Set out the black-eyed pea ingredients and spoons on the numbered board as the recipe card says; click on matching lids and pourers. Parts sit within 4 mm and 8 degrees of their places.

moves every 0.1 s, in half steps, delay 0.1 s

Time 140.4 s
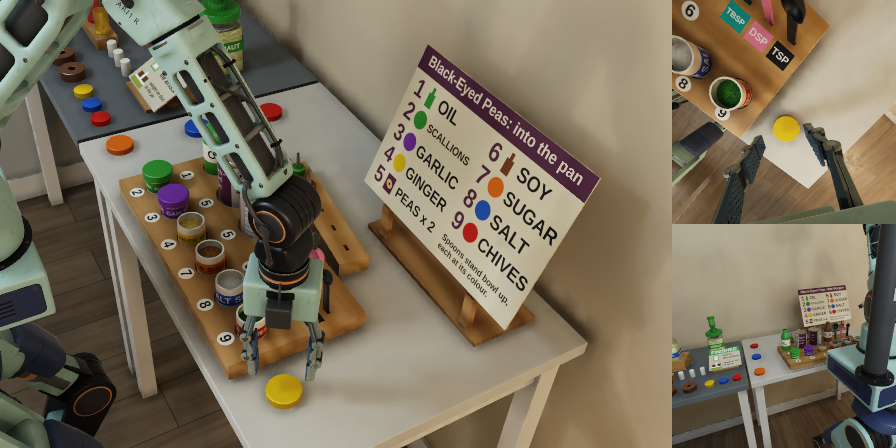C541 R491723425499600501599501490068e440586452

hold
hold
R500500500
hold
hold
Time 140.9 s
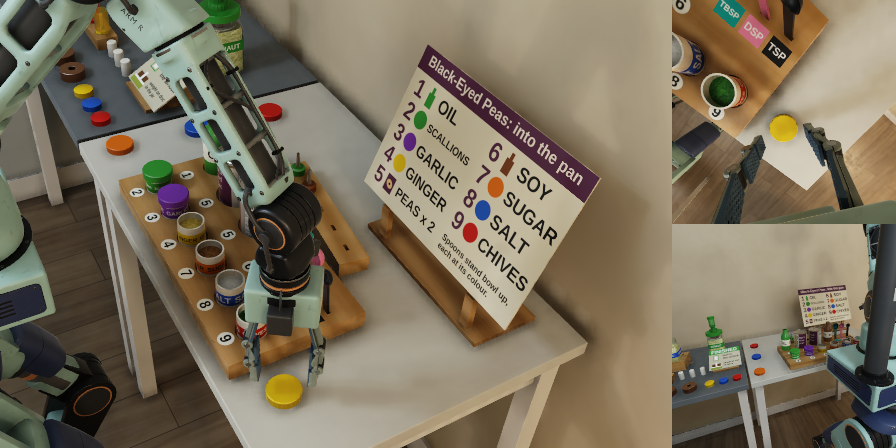C541 R491724425500600500599500490068e440587451

hold
R500522503
R501542504
R503544503
R501530501500500500472
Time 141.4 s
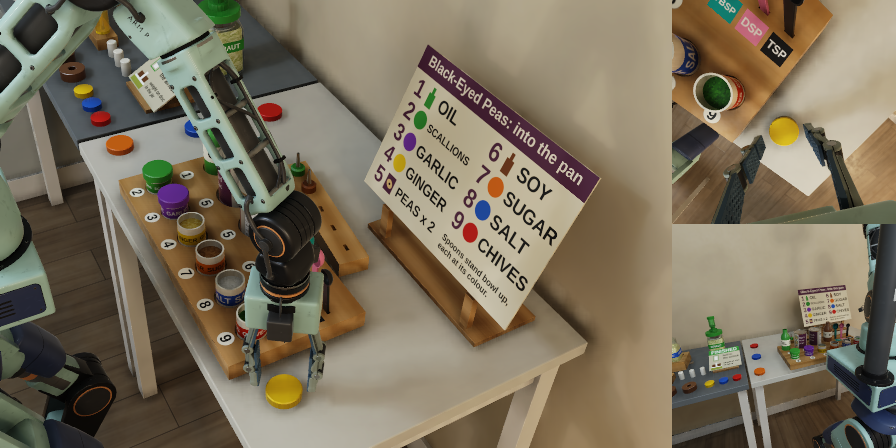C541 R491729425500600500599500490068e444590451

R500518500
R500508500
hold
hold
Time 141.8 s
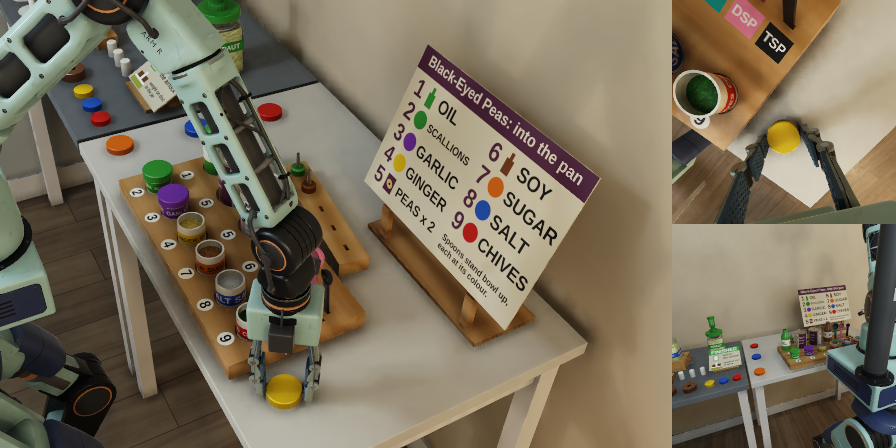C541 R491733425500600500599500490053e445592450

hold
hold
R499482501e490490513
R496460507
